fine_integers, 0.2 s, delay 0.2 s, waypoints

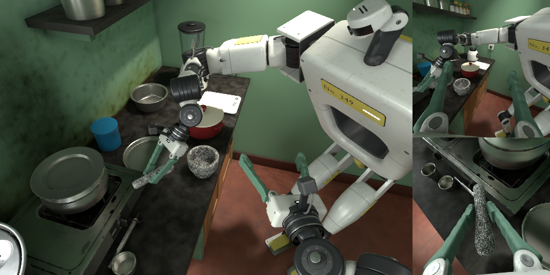R 706 -233 166, 67 8 -74, 12 -99 0, 25. L 479 54 401, -37 -93 -7, -92 37 -9, 124. Camera 808 337 845, -35 -65 -68, -88 48 0
70647,-23336,16582,-28806,-1709,-11199,2517,47850,5442,40118,9055,-14780,9694,12400

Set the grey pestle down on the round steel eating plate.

68578,-33453,15008,-29530,1086,-11487,0,47796,5426,40156,9046,-14791,9694,12400
